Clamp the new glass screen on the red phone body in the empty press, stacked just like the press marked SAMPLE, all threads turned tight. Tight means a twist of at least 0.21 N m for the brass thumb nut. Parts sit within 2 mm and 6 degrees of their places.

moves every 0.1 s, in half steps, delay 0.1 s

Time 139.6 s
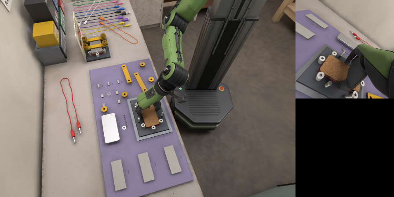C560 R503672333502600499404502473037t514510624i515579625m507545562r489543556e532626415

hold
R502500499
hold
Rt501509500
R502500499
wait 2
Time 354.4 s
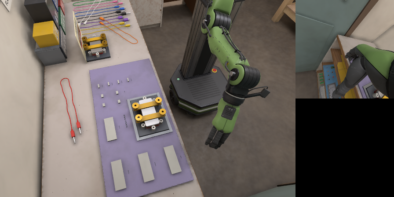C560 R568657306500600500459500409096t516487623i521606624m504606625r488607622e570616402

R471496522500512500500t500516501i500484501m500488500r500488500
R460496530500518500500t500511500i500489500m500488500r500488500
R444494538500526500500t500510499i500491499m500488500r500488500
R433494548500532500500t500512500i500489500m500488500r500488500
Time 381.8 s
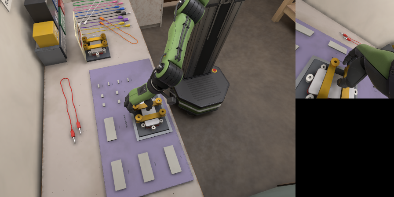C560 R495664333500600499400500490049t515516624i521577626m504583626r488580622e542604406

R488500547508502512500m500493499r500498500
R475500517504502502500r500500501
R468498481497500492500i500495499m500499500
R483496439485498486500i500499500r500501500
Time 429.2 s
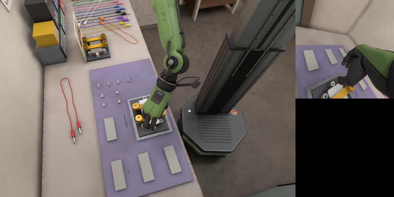C560 R510651314495599491445489417034t516522624i524571625m506571625r490541566e517564399

R533536560514466495500
R531534556509468496500
R524528546508472497500
R517520532503478498500
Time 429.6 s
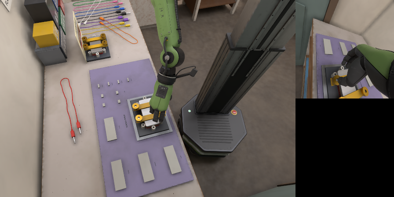C560 R517658326499600498466498406036t515521624i524572625m506572625r490541566e517560403

R509512516502488499500
R503504508
hold
hold
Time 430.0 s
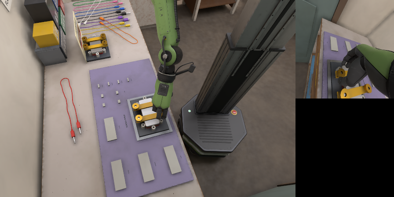C560 R518660329500600499473499404036t515521624i524572625m506572625r490541566e518560405

hold
R500506500498500501500
R501514502497500502500
R501522502495500503500
R501524502
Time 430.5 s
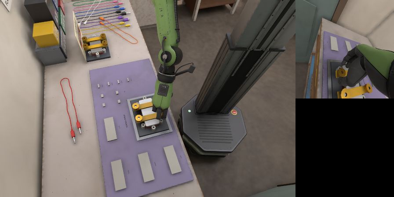C560 R518661329499600498473498404036t515521624i524572625m506572625r490541566e519562406

R500516500497500502500
hold
hold
hold
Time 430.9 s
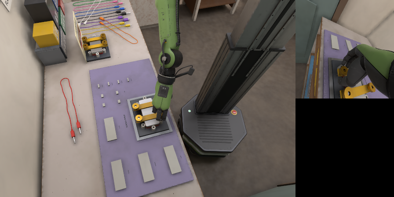C560 R518665330498600496473496404036t515521624i524572625m506572625r490541566e523568409

hold
R501502502t500504500i500497500m500496500
Ri500496500m500495500
Rt500504500i500496500m500495500
Rt500504500i500496500m500495500
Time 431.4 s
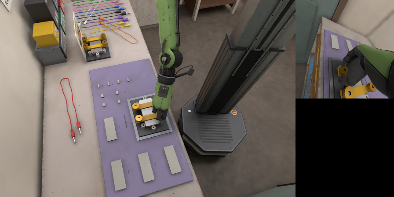C560 R518665330498600496473496404030t515524624i524569625m506569625r490541566e523568409

Ri500496500m500495500
Rt500503500i500496500m500495500
Rt500503500i500496500m499500500
Rt500504500i500498500m500501500
Rt501514496i499493498m500492497r500500499
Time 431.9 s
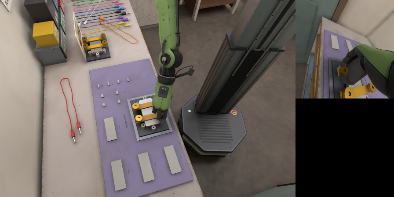C560 R518665329498600496473496404022t515527624i524565625m506565626r490541566e523568409

Rt503529489i498486495m500484493r500500497
Rt504529488i498485495m499484493
Rt504529488i497484494m499483493r500500497
Rt504529488i497484494r500500497
R502498499t504530488i497483494
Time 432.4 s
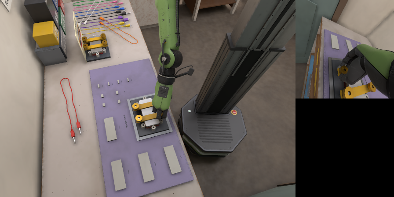C560 R518665330498600496473496404018t515530624i524564625m506563625r490541562e523568409

Rt504532486i497482494m499482492r500500497
Rt505535484i497481493m499482491
Rt505536483m499481491r500501497
R502500499502516499500t505537482i497480492
R503500498504544495500t506540479i497478491m498479489r499501498
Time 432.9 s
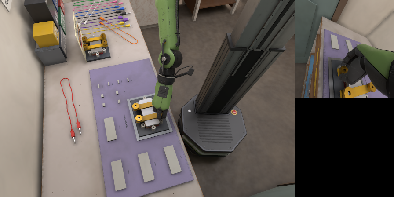C560 R518665330498600496473496404018t515530624i524564625m507563625r490541558e523568409

R503500498505566494500r499501498
R502500499505572497500i496480492
R503498501505574497500t511541479i495482493r500501499
R501498502503574498500
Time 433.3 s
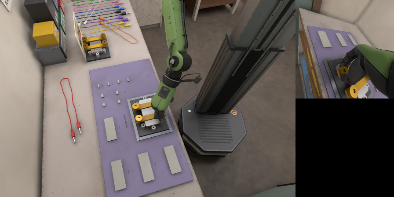C560 R518665329500600500438500421016t509530624i525560624m511563625r490542556e527574409

R501498502501574497500t514542478m494478489
R503498501501574497500
R503500501502574499500t514542478
R504500499502574499500
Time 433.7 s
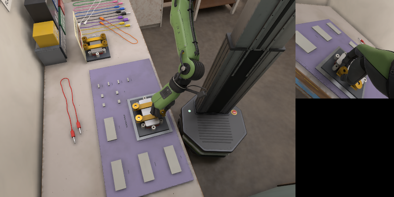C560 R518665329502600500407502463017t510529624i525561625m511563625r490543555e534585406

R504498499502558499500t515542477
R503500498500530500500
hold
hold
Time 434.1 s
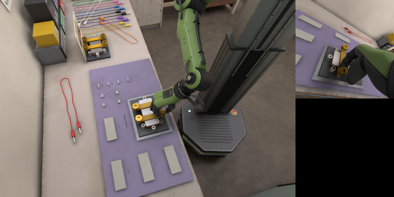C560 R518665330502600500400502502017t513529624i525561625m511563625r490543555e540592400

hold
Rt511538482i496484494m495479490
Rt504517495i498493498m497492497
Rt499500500i500501500m500501500
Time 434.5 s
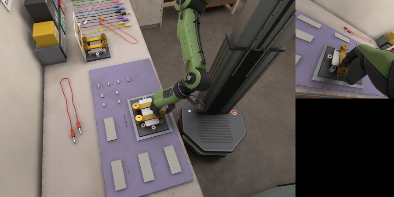C560 R518665330502600500400502502018t515529624i525561625m511562625r490543555e540592400

Rt499499500i500502500m500502500
R505500497t500498500i501503500m501503500
Rt500497499i500504500m501504499
Rt501492500i500510500m500509500r500498504
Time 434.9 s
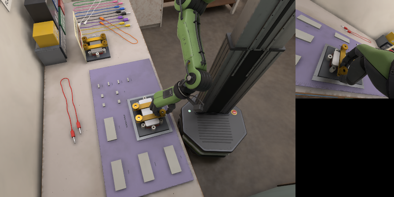C560 R518665330502600500400502502023t514526625i525564625m510565625r490543555e540592400

Rt501494500i499510500m498509500r500499505
Rt501497500i499506500m496507500r500499506
Ri499502500m496501500r500499506
Rt500501500m498498500r500499505
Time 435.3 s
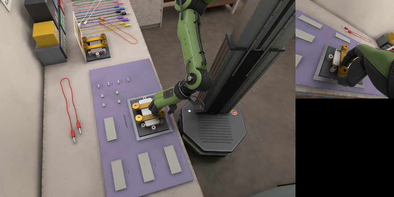C560 R518665329502600499400502502039t515520624i524574625m509575625r490542560e540593400

hold
Rr500500502
hold
hold
Ri499499500
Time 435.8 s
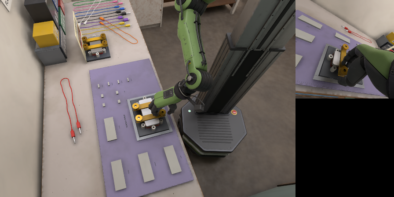C560 R518665329502600499400502502037t515521624i523574625m507573625r490541566e540593400

hold
hold
R498502501
hold
Ri501500501
Ri501501501
hold
hold
R502502499
Ri500502500
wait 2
R500496500
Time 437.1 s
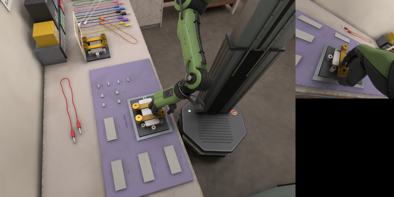C560 R518665329502600499400502502036t515521624i524573626m507573625r490541566e540592400

R500488500501500502500i501502500
R502472499501500504500i501500500
R503458501500498507500i500499500
R503464501
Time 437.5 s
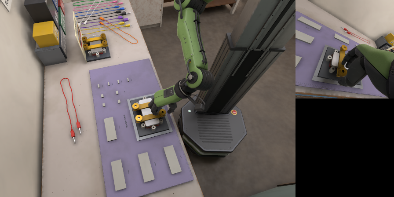C560 R518662329501600500400501502037t515521624i524574626m507573625r490541566e539591401

Ri499499500
hold
hold
hold
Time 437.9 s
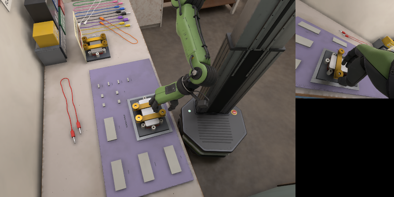C560 R518658329498600500400498501037t515521624i523573626m507573625r490541566e537589401

hold
B500500499
B500500489
B500500473
R499500503 B500500460
B500500462
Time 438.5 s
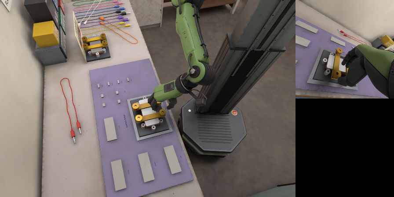C560 R516658333498600500400498504037t515521624i523573626m507573625r490541566e537590404

B500500476
hold
hold
hold
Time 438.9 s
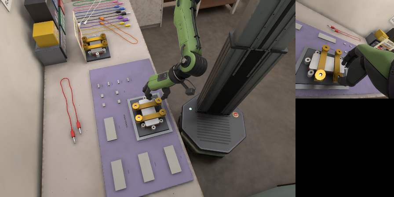C560 R512658343498600500401499512037t515521624i523573626m507573625r490541566e538589412

hold
R500500500
hold
hold
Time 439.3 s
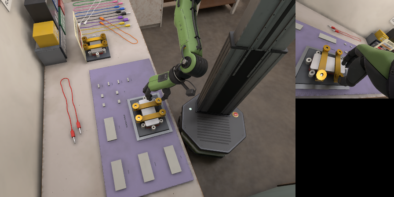C560 R512658342498600500401498511037t515521624i523573626m507573625r490541566e538589411

R502500499500492500500
R502500499500484500500
R501500502500476500500
R502502503500472500500
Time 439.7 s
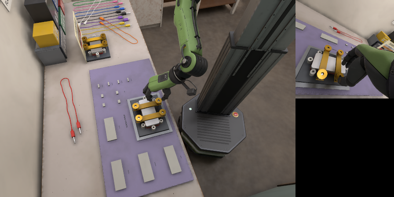C560 R512658342499600500400499506037t515521624i523573626m507573625r490541566e538588412

R503502501500468500500
R504502499500464500500
R503502501500462500500
R504502502499462498500
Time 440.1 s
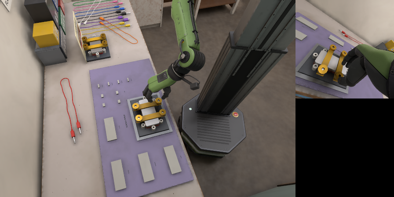C560 R513658342499600500401499483037t515521624i523573626m507573625r490541566e534583416

R504502502499464498500
R503502501500464500500
R503502501502462499500
R503502501502462499500
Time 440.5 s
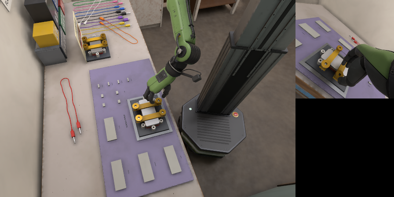C560 R513658342500600500409500458037t515521624i523573626m507573625r490541566e530576419

R504502502502462499500
R503502501502464499500
R503502501501464497500
R503502501499464498500
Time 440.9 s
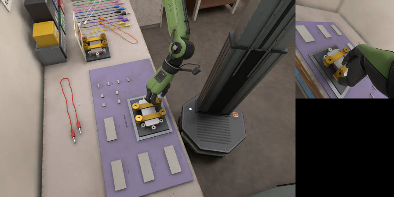C560 R514659343500600501424501435037t515521624i523573626m507573625r490541566e525569420

R503504501500462500500
R503504501500462500500
R501502502500464500500
R503502501500466500500
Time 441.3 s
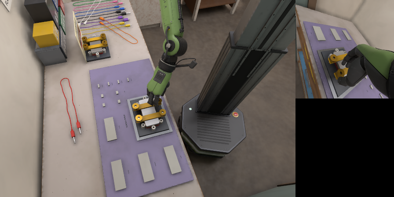C560 R514660343500600501444501417037t515521624i523573626m507573625r490541566e522563419

R503502501498470501500
R503502501497474499500
R501500502
R501500502500494500500
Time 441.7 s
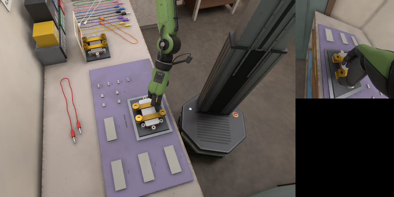C560 R515660343500600500464500407037t515521624i523573626m507573625r490541566e520560418

hold
hold
R500506500498502501500
R498514501497502502500
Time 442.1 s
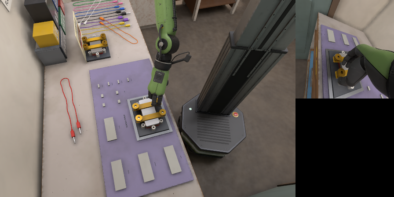C560 R515660343500600500467500406037t515521624i523573626m507573625r490541566e519560418

R498522501495500503500
R501524502495500503500
R503518501
hold
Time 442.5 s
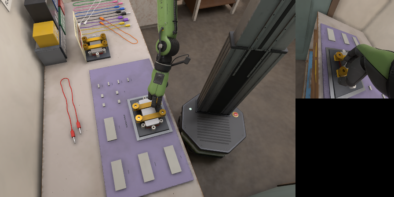C560 R514664343498600498466497406037t515521624i523573626m507573625r490541566e524566421

hold
hold
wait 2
R500498500t500504500i500495500m500496500
Rt500505500i500494500
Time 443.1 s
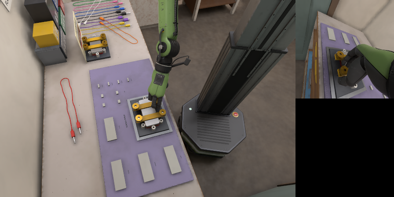C560 R515665343498600497466496406037t515521624i523573626m507573625r490541566e525567421

Ri500494500m500496500
Rt500504500i500494500m500496500
Rt500504500i500494500m500496500
Rt500504500i500496500m500496500
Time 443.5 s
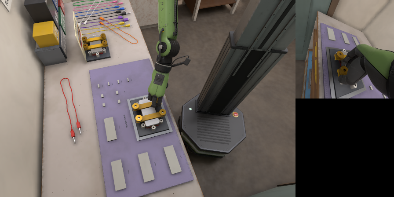C560 R514665343498600497466496406026t515526624i523566626m507568625r490541566e525567421

Rt500504500i500499499m500498500
Rt500507498i499494498m499497499
Rt502524491i498485495m499489495r500500498
Rt504537482i497478491m499482491r500500497
R500500500t505540479i496476490m499480490
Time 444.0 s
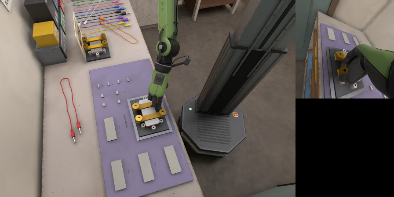C560 R515665343498600497466496406019t515530624i524564626m506565625r490541566e525567421

Rt504537482i496478491m499481491r500500497
Rt503530488i497481494m499484494r500500497
Rt503533485i499478492m500483493
Rt504536483m500482492r500501497
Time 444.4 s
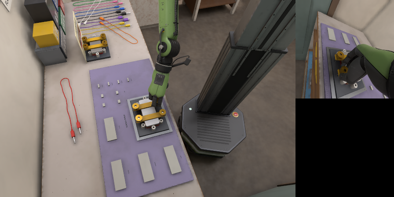C560 R515665343498600497466496406017t516531624i523563625m505564624r490541562e525567421

Rt502530487i497482493m500486493
R500500500502508499500t502528488i495484494m500486494r500501497
R501500497505534497500
R499500498505560494500t503530487i496483493r500501498
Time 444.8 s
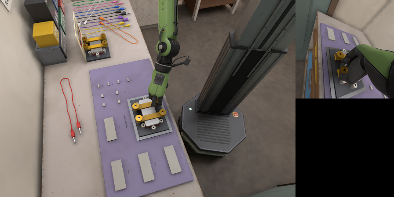C560 R515665343498600497464497407017t515531624i525562626m505564625r490542558e525567421

R499500498505574494500t503532486i497482493m500485493r500501498
R497500499505576497500t503529488i497484494m500486494
R498498501503576498500t504531487i496484494
R498498501503574498500t505535484i496482493m500484493
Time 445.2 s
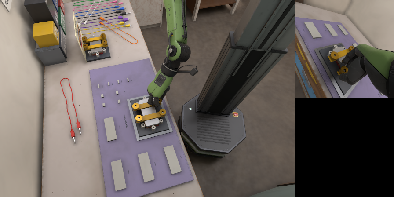C560 R515665343501600501425502434017t514530624i525561625m506564625r490543556e531575421

R498500501502574499500t505537483i496481492m500483492
R499498503502574499500t505535484i497482493m500484493
R501500502502576499500t506539481i496480492m499482492
R501500502503576501500t506536484i496482493m498484493
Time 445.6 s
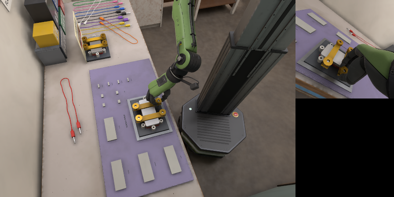C560 R514665343504600500402504481017t514530624i525561625m507564625r490543556e538587417

R501500502501574502500t505532486i495486494m498486494
R501500502502574503500t507530487m499487494
R501500502503574505500
R503500501505566507500t507532486i497484494m500486494
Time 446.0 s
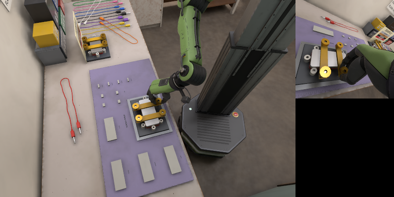C560 R514665343502600499406502534018t513530624i524561625m506564625r490543556e544596406

R503500501503540505500t506531487i498485494m499487494
R501500502501514502500
Rt505531487i497484494m499486494
R501500502t505530487
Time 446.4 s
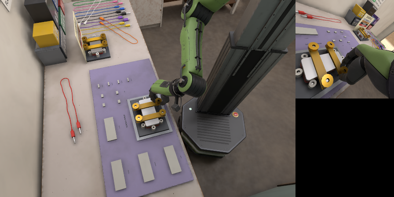C560 R514665343499600501421499562017t515530624i525561625m506564625r490543556e547600398

Rt505532486i496483494
Rt503519494i498490497m499492497
Rt500502500i500499500m500499500
Rt500499500i501501500m500501500
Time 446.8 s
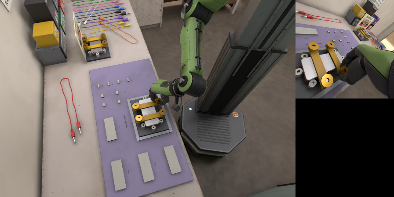C560 R514665343499600501421499561018t515530624i524562626m506564625r490543556e547600398

Rt500498500i500502500m500503500
Rt500497499i500503499m500504499
Rt500493500i500508500m500507500r500499502
Rt500493500i500511500r500499505
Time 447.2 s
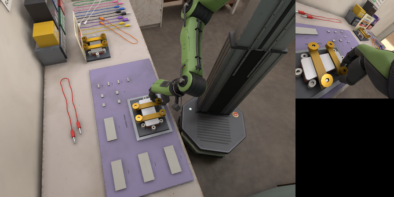C560 R514665343499600501421499561025t515526624i525565625m506568624r490543556e547600398

Rt500496500i499508500m500503501r500499505
Rt500499500i499505499r500499505
Ri499500500r500499505
Ri500499500r500499505
